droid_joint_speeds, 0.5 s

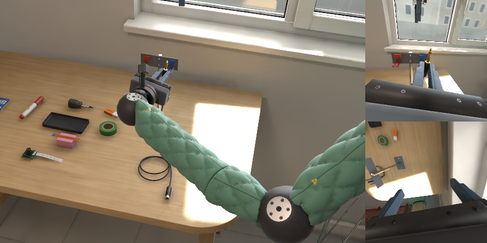R joints 127 -20 146 103 56 49 128, 777 -365 1223, -1 0 -100, 0 -100 0, 110. L joints 45 28 -57 82 -41 61 83, 788 -45 1101, -22 -97 -2, -96 22 -15, 11. Torso joints 915. Camera 601 1125 1831, 8 -79 -61, -99 -14 5

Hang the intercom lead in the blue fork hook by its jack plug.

[0.00, 0.00, 0.00, 0.00, 0.00, 0.00, 0.00, 0.00, -0.04, 0.02, -0.04, 0.16, 0.00, -0.38, 0.28, 1.00, 0.000]
